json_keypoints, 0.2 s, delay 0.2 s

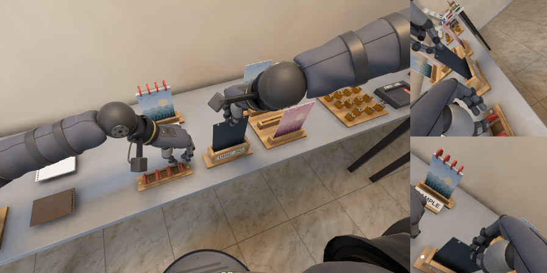R 453 -154 162, 3 2 -100, 99 11 3, 0, tips 15 41 124, 24 52 125, 7 53 124, -10 42 56, -22 42 51. L 420 -1 65, 0 0 -100, -16 99 0, 13, tips 15 -32 125, 24 -60 125, 6 -60 125, -10 -40 66, -21 -40 59. Base. Camera 123 -15 554, 59 -12 -80, -20 -98 0
{"right": {"points": [449.8, -156.8, 281.6, 442.9, -155.6, 161.4, 462.8, -153.4, 161.9], "thumb": [15.1, 40.6, 124.1], "index": [23.6, 52.4, 125.5], "middle": [6.5, 53.5, 124.4], "ring": [-9.9, 42.5, 55.9], "little": [-21.7, 41.9, 50.9]}, "left": {"points": [419.1, -1.6, 184.9, 417.0, 15.0, 65.0, 422.3, -17.3, 64.9], "thumb": [15.3, -32.5, 124.7], "index": [23.7, -60.5, 125.3], "middle": [5.8, -60.0, 125.5], "ring": [-10.0, -40.3, 65.8], "little": [-21.0, -39.5, 59.2]}, "base": [0.0, 0.0, 0.000]}

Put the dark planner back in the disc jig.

{"right": {"points": [451.3, -156.3, 278.4, 444.2, -155.4, 158.2, 464.1, -153.2, 158.7], "thumb": [16.4, 49.5, 121.0], "index": [22.4, 46.9, 123.4], "middle": [6.0, 50.1, 122.7], "ring": [-10.0, 42.7, 55.6], "little": [-20.9, 41.0, 51.4]}, "left": {"points": [419.0, -1.7, 184.8, 416.8, 14.7, 64.9, 422.1, -17.2, 64.8], "thumb": [15.3, -32.7, 124.7], "index": [23.7, -60.1, 125.9], "middle": [5.8, -60.2, 125.6], "ring": [-10.1, -40.4, 66.4], "little": [-20.7, -39.5, 59.1]}, "base": [0.1, 0.0, 0.000]}
